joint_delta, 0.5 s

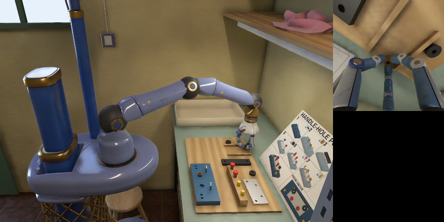R joints -26 73 -30 44 31 69 -94, 675 173 30, 0 1 -100, -15 99 1, 12, tips 0 -15 145, 12 6 144, -12 7 144. Torso joints 519. Base. Camera 229 -823 744, 4 89 -45, 100 -5 -1

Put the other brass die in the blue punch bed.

R491458500566496482480488t500511494i484491491m515491491 B500500500
